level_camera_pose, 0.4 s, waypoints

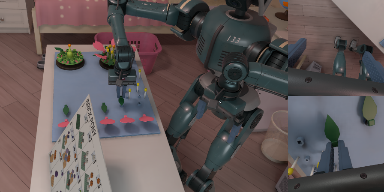R -18 799 1026, 0 100 6, -99 1 -13, 10. L 271 600 656, 0 100 0, -64 0 77, 110. Base. Camera 858, 6 61 79, 99 -10 0
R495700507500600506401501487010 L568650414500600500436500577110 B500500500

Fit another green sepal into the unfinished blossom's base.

R483692523504600504415501552000
